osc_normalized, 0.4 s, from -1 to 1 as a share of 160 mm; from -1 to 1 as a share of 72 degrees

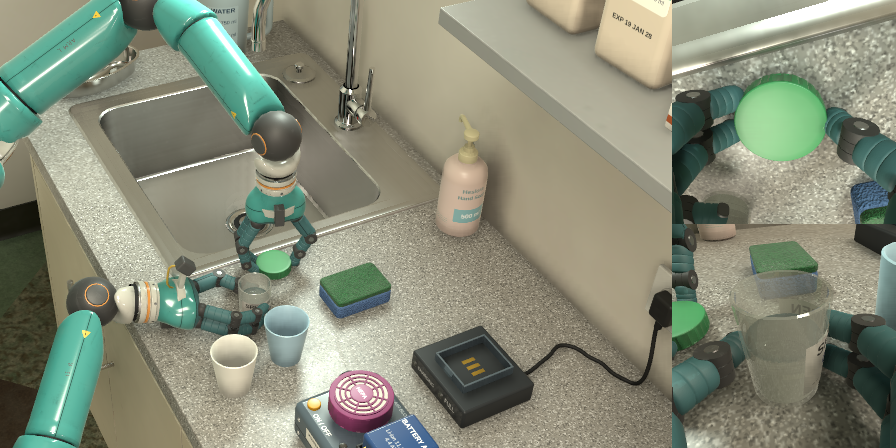R 490 208 940, 83 53 -21, 54 -84 1, 38, tips 0 -28 145, 12 27 146, -12 28 146. L 486 319 929, 1 0 -100, 89 46 1, 46, tips 0 31 145, 12 -31 146, -12 -32 146. Camera 859 -858 2015, -18 75 -63, 96 27 5

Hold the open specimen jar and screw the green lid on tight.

[-0.010, 0.007, 0.005, 0.000, 0.000, 0.000, 0.62, 0.000, 0.000, 0.000, 0.000, 0.000, 0.000, 0.000, 0.000, 0.000, -0.008, -0.052, 0.300, 0.000, 0.000, 0.014, 0.52, 0.000, 0.000, 0.000, 0.000, 0.000, 0.000, 0.000, 0.000, 0.000]
